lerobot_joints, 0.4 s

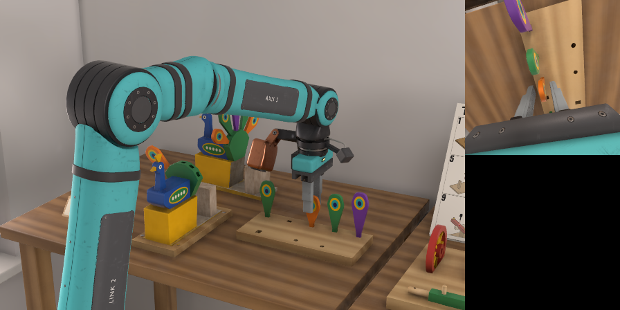R joints 21 7 101 0 72 -101, 673 -236 74, 0 0 -100, -98 18 0, 30. Base. Camera -848 -605 745, 89 32 -34, 34 -94 -1
{"j1.pos": 21.1, "j2.pos": 7.0, "j3.pos": 100.8, "j4.pos": -0.1, "j5.pos": 72.0, "j6.pos": -100.5, "grip.pos": 27, "forward.pos": 0.0, "left.pos": 0.0, "turn_left.pos": 0.0}

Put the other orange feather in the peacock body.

{"j1.pos": 21.1, "j2.pos": 7.0, "j3.pos": 100.8, "j4.pos": -0.1, "j5.pos": 72.0, "j6.pos": -100.6, "grip.pos": 4, "forward.pos": 0.0, "left.pos": 0.1, "turn_left.pos": 0.0}
